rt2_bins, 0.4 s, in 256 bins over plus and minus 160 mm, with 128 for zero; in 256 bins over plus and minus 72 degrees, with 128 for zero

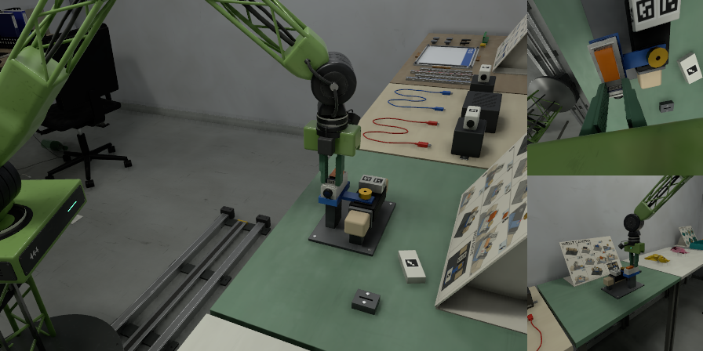R 891 10 128, 0 0 -100, 92 -38 0, 23. Base. Camera 843 -870 648, -10 87 -49, 99 8 -6

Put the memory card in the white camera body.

0 128 128 128 128 128 128 174 128 128 128
